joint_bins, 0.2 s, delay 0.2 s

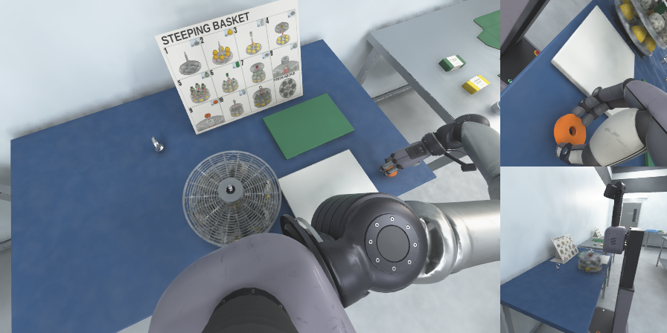R joints 105 115 52 71 -58 -88 -132, 153 -529 24, 0 0 -100, 16 99 0, 29, tips 13 17 104, 20 59 105, 5 59 105, -8 34 52. Torso joints 846. Base. Head -24 67. Camera 103 -27 644, 36 -16 -92, -41 -91 0

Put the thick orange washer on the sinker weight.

119 136 143 172 121 125 141 47 128 128 128 128 128 128 128 128 128 128 128 128 128 128 128 128 128 128
